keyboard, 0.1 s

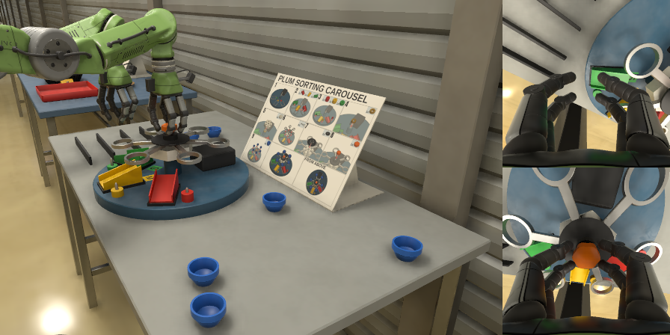R -223 324 1060, 0 100 0, 68 0 -73, 37, tips 19 -26 146, 18 27 147, -18 27 147, -18 -26 147. L -395 326 1188, 0 100 0, 89 0 -46, 31, tips 19 24 147, 18 -23 146, -18 -24 147, -18 23 147. Base. Camera 489, 0 39 92, 100 0 0

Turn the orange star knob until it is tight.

R> x7 thumb 0 5 0 index 0 -4 0 middle 0 -4 0 ring 0 4 0
